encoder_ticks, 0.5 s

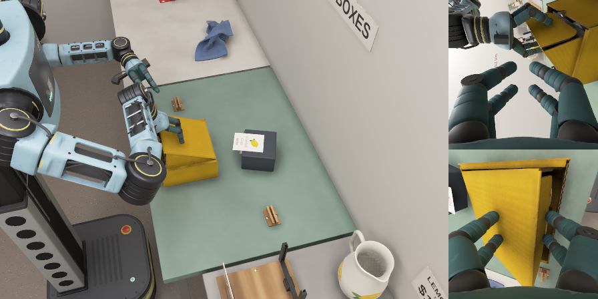R joints 61 22 -94 112 40 -87 -85, 393 -9 132, 34 0 -94, -94 3 -34, 58, tips 19 -39 131, 19 36 131, -19 36 131, -19 -38 131. L joints -24 27 8 110 113 -70 -107, 368 158 207, 30 -95 -10, 24 17 -96, 15, tips 19 15 131, 19 -16 131, -19 -15 131, -19 16 131. Torso joints 833. Base. Camera 349 -856 1107, 16 61 -78, 97 -26 0
2747,2297,975,3321,2499,1053,1077,58,19,-39,131,19,36,131,-19,36,131,-19,-38,131,1776,2359,2139,3298,3336,1253,828,15,19,15,131,19,-16,131,-19,-15,131,-19,16,131,833,0,0,2048

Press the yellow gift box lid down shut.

2729,2296,942,3364,2446,1030,1128,52,19,-35,131,19,31,130,-19,31,131,-19,-32,131,1773,2359,2140,3300,3337,1253,828,15,19,15,131,19,-17,131,-19,-15,131,-19,16,131,833,0,0,2048
